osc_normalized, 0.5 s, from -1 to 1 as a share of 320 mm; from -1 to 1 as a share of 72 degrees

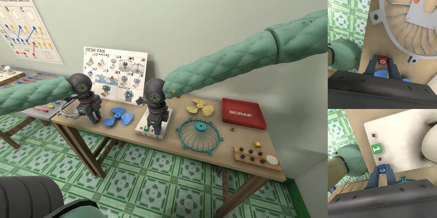R 497 202 44, 0 0 -100, 100 9 0, 19. L 473 539 15, 0 -1 -100, 99 16 0, 30. Camera 138 37 508, 71 27 -65, 36 -93 0

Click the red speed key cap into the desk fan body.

[-0.001, -0.001, 0.001, 0.002, 0.001, 0.001, 0.43, -0.001, -0.002, -0.001, 0.002, -0.005, 0.000, 1.00]
